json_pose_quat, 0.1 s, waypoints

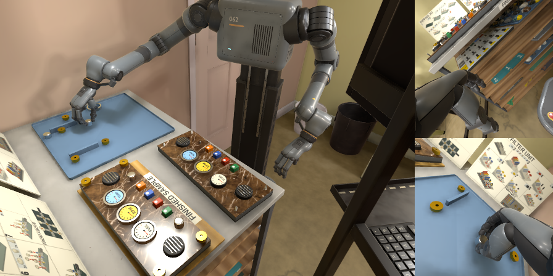R 513 -521 923, 0 -1 -100, 97 -25 0, 17, tips 17 29 123, 25 62 124, 6 62 125, -13 41 58. L 252 251 783, 0 0 -100, -87 50 0, 80, tips 17 2 123, 28 -94 124, 6 -95 125, -17 -96 121. Base. Camera 1131 313 1533, -72 -35 -60, -44 90 1
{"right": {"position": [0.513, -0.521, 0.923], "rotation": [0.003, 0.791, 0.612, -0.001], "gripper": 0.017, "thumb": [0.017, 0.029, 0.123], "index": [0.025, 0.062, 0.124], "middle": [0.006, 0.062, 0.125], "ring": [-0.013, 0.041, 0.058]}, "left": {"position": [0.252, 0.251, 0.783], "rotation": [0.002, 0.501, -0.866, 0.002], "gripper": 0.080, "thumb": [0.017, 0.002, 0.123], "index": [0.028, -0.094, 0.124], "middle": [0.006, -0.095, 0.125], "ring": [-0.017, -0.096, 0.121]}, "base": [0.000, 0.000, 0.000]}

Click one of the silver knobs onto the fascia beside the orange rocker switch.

{"right": {"position": [0.500, -0.460, 0.965], "gripper": 0.003, "thumb": [0.020, 0.054, 0.114], "index": [0.024, 0.050, 0.120], "middle": [0.006, 0.048, 0.119], "ring": [-0.013, 0.042, 0.057]}, "left": {"position": [0.251, 0.251, 0.783], "thumb": [0.017, 0.002, 0.124], "ring": [-0.016, -0.095, 0.121]}, "base": [0.000, 0.000, 0.001]}
